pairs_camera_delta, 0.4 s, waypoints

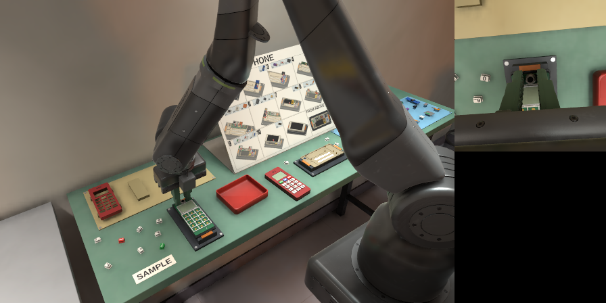R -112 113 793, -6 71 70, 84 -35 42, 17. Base. Camera 594, -4 -81 -58

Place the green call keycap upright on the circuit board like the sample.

position x=-12 y=+7 z=-42 rotation rx=-2.9 ry=-10.0 rz=-9.8 grip=+5 | base forward=+0 left=+0 turn_left=+0.0
